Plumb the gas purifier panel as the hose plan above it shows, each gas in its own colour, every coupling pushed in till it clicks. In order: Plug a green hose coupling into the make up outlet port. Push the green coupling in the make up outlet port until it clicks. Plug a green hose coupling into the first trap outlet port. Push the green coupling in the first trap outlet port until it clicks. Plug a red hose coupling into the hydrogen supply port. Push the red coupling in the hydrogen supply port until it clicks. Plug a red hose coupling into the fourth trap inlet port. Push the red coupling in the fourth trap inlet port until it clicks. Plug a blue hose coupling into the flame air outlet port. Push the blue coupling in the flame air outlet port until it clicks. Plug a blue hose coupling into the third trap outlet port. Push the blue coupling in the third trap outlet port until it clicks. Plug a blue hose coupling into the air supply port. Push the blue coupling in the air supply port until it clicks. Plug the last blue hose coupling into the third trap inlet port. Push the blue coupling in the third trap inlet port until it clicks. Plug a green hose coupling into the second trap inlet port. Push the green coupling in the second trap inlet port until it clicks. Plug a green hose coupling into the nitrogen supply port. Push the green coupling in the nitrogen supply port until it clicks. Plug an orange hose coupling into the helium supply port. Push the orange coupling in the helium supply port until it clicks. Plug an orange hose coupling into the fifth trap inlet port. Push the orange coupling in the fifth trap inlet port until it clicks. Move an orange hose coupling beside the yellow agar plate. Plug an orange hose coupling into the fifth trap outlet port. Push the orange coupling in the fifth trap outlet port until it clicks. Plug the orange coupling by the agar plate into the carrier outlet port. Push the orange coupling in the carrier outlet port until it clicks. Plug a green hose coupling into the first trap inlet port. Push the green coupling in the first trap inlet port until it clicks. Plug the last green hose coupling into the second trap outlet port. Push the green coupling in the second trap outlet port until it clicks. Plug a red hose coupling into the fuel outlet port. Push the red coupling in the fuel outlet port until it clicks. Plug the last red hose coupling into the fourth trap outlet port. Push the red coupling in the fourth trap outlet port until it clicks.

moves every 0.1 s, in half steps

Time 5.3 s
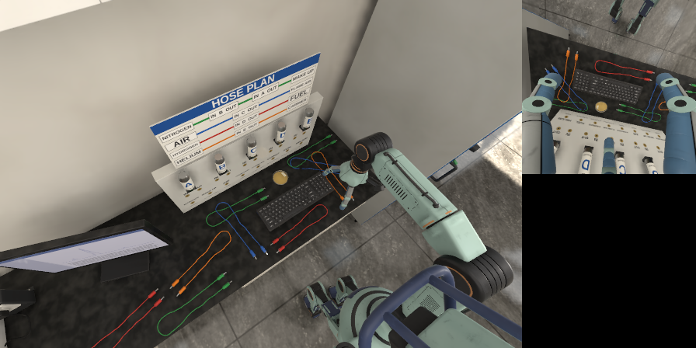C562 R577697344499600500405500468142t500418647i571541647m429541647e614636265

hold
B502502503
B508508511
B516516521
B524524530
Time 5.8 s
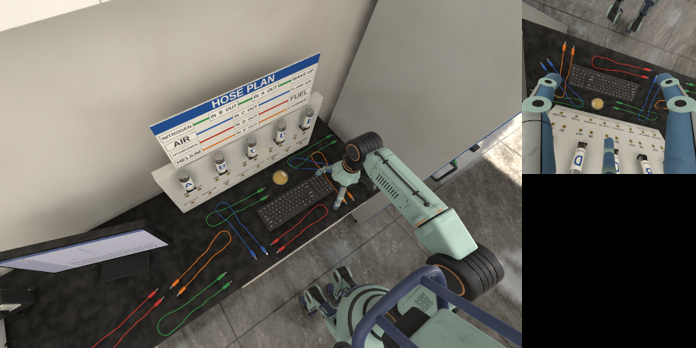C562 R568697344499600501407499464142t500418647i571541647m429541647e609636266

B529529537
B532532541
B532533542
B530531540
B527528536
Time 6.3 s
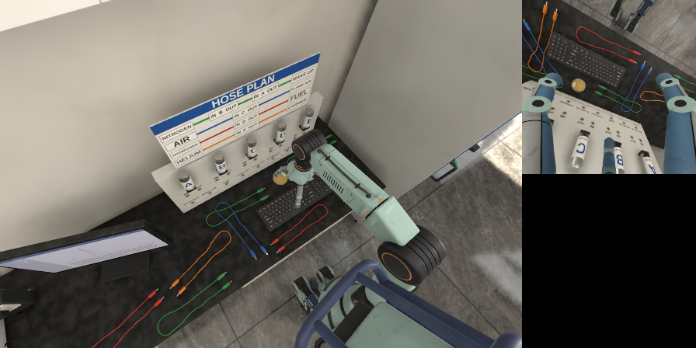C562 R530697345500600500413500450142t500418647i571541647m429541647e584636274

B522522529
B515514519
B506506509
hold
hold
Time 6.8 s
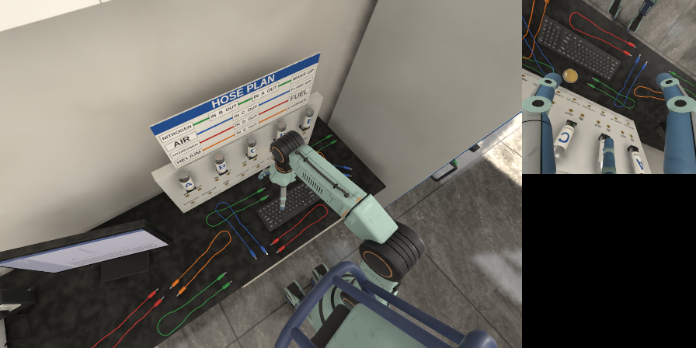C562 R519697344499600500416500446142t500418647i571541647m429541647e573636276

hold
hold
hold
hold
R486500518t500503500i497498500m503498500
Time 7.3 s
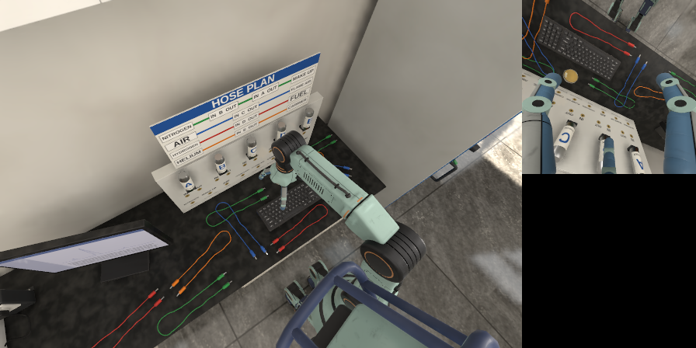C562 R519697344499600500416500446142t500418647i571541647m429541647e574636276

R470506532t500512500i490494500m510494500
R464534522502500500500i490494500m510494500
R470560498506502500500t500510499i491495499m509495499
R484574476518504498500t500507499i491495499m509495499
R496580468528506496500t500506500i490495500m510495500
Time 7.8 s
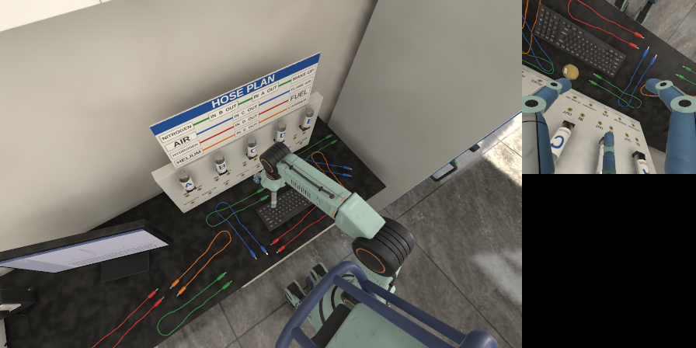C562 R512711345501600509415506448114t500434646i556532646m444532646e570637278

R498582474532506494500t500505500i489494500m511494500
R492584486532506488500t500506500i489494500m511494500
R484588498530506484500t500507500i490494500m510494500
R478592510526506480500t500508500i490494500m510494500
R474594520522506478500t500509500i490494500m510494500
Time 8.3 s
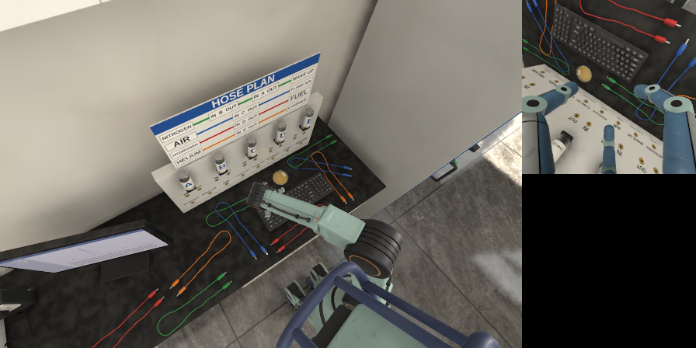C562 R509735345517592535415531458084t500444646i541524647m459524647e565639278

R470594528520506476500t500509500i490494500m510494500
R468590536516506474500t500509500i490494500m510494500
R466590542512504474500t500511500i490494500m510494500
R466588546508504476500t500512500i490494500m510494500
R468586548504506476500t500512500i490494500m510494500
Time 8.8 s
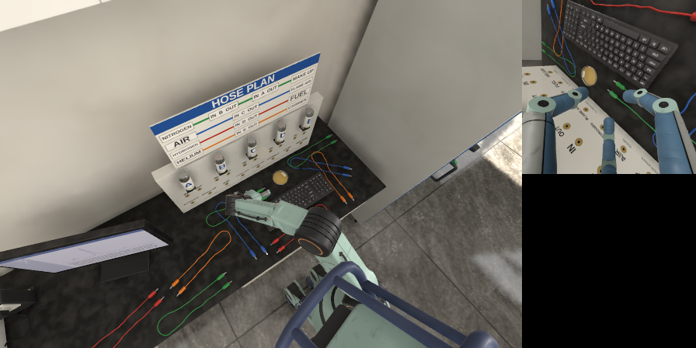C562 R500760356540581543423555467051t500460646i526515647m474515647e539657291

R468584550502506474500t500512500i494497500m506497500
R466584552500504474500t500512500i495497500m505497500
R468586554496504474500t500512500i497498500m504498500
R472584552494504476500t500503499i493496498m507496498
R478576544494504482500t500515493i478487488m522487488
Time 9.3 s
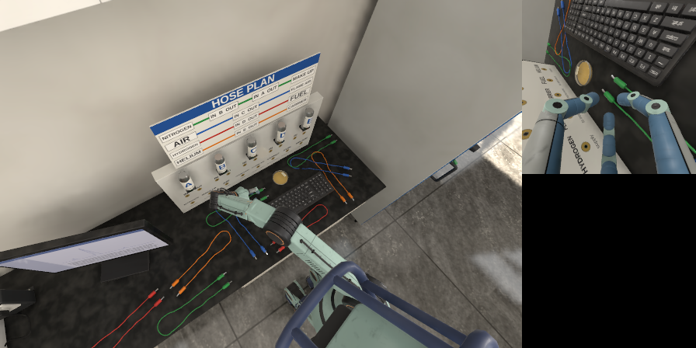C562 R492782370560570537437571468028t500475646i518510646m483510646e519692305

R486564534496502488500t500505498i494497497m506496497
R494548522498500494500t500515495i486492492m514492492
R500530512498500498500t500495503i508505505m492505505
R502516506t500495504i511506506m489507506
hold
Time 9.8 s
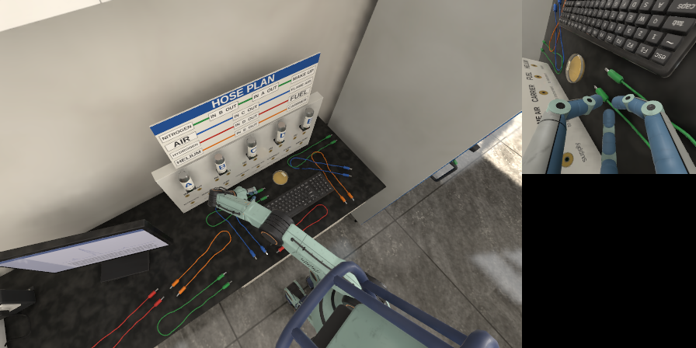C562 R492792374564569535440573467015t500481645i512507644m488507644e516710308

R500502500t500497502
hold
hold
hold
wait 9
R514508518500498498500
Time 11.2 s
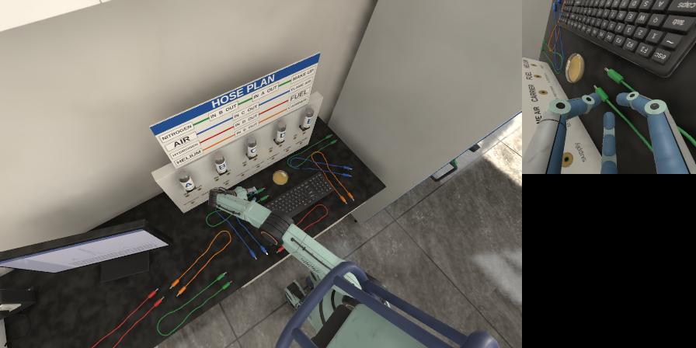C562 R492792374564569535440573467027t500478647i519511647m481511647e516710308

R528516536
R534518542
R532518540500498500500
R518520524
R506520508
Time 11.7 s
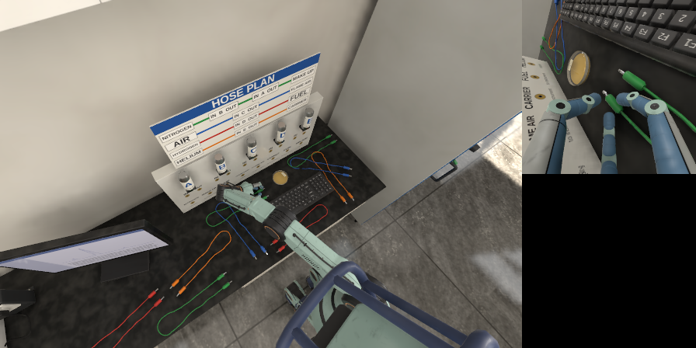C562 R499796383564568536441573466027t500478647i519511647m481511647e519713313

R500518500
R500516500t500501500i499500500m501499500
R500514500t500504498i495498498m505498498
R502512500t500507497i490497496m509497496
R502512500t500510496i487496495m512497495
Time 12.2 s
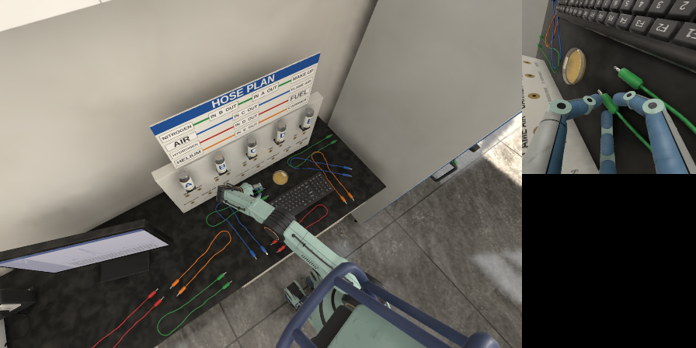C562 R499800383564568536441573466017t500482645i515505644m485505644e519716313

Rt500508497i489498496m510498496
R502508500i490499496m509499497
R502508500
R502510500m509500497
R502512500
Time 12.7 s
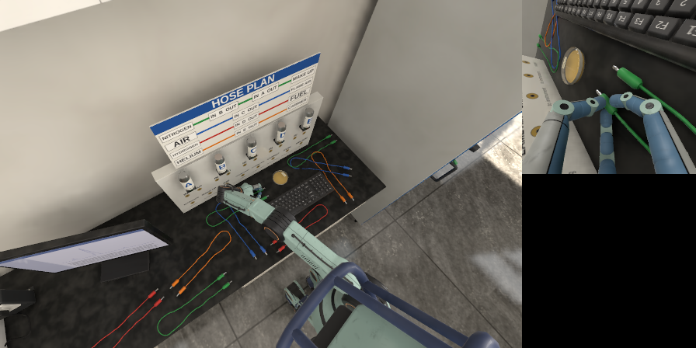C562 R499800383564568537441573466011t500486644i513502643m487502643e518717313

hold
R502510500
R502504500i490501497
R502494500
R502480500
R500468500m510499496
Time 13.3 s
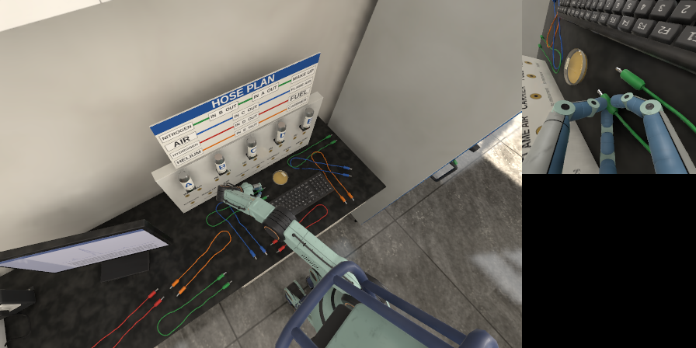C562 R499798384564568536441573466010t500488643i513504644m487504644e519715313

R500460500t500501500i489498495
R500462500m511498495
R500474500
R498488500
Rm511499495
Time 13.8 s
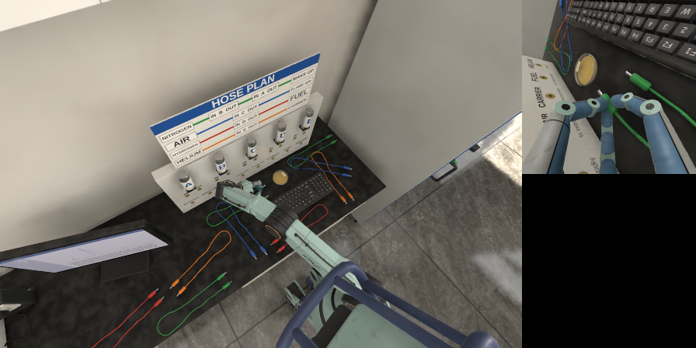C562 R499791384564568536441573466009t500489643i513504644m487504644e519709313

R500500500t500499500
hold
hold
hold
R496476496502496498500t500504498i489497494m511497494
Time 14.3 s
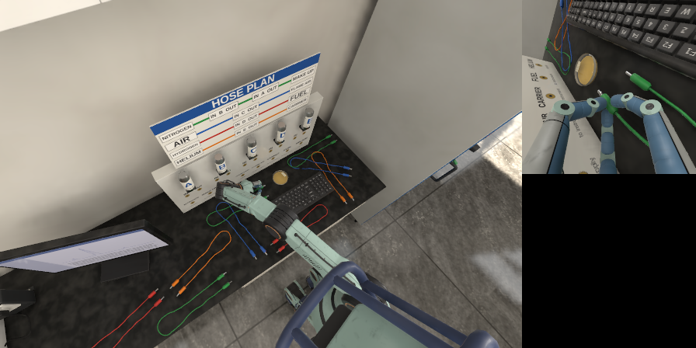C562 R499790384564568536441574466010t500488643i513504644m487504644e519709313

R490446490502490494500i488497494
R482420482504486492500
R476406476504482492500t500502499i488497494m512497494
R470400468504480494500
R466402464502482496500
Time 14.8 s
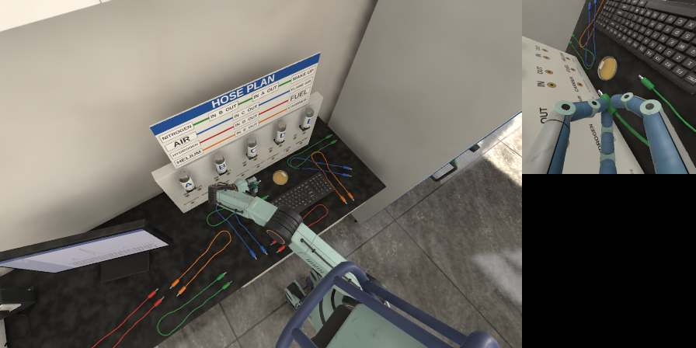C562 R493769378561563548451578461009t500490642i513504644m487504644e520692305

R462402462500482500500
R462406460498480502500
R462406460496480502500
R462406460496478502500
R462408458496478502500
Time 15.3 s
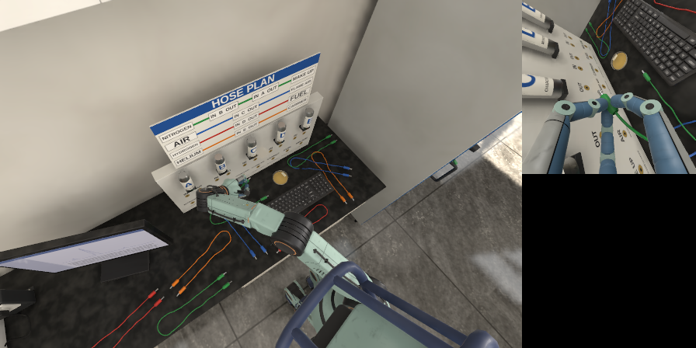C562 R481740367548565559459576449009t500490642i513504644m487504644e524673294

R464406458496478502500
R466404458496476502500i487497493m512498494
R468402460498474502500
R470402460498474500500
R472402462500474500500i487498494
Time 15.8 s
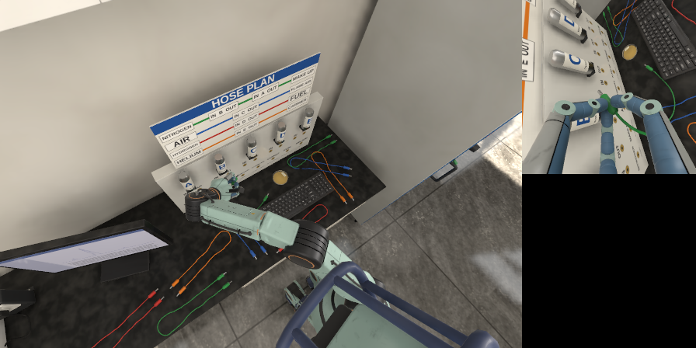C562 R472714355533567567472574439008t500490642i513504644m487504644e531659284

R474400464504476498500t500501500m513498494
R478398466506478496500
R482400468512482496500
R484396472518486494500
R486394472522490494500
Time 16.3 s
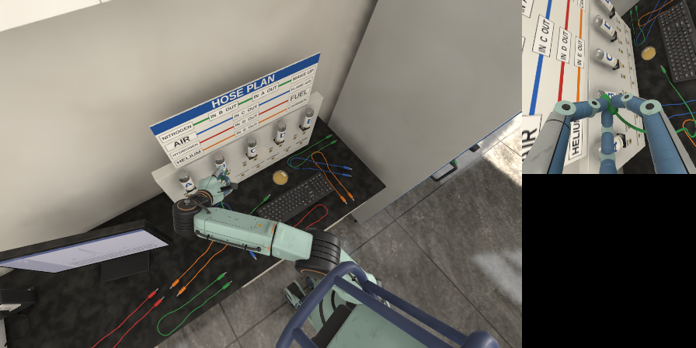C562 R466685347522558578486581443009t500490642i513504644m488504644e536652276

R488396476526492494500
R492400480530492494500
R496406484532492494500
R498418486528494494500
R498434490524496494500
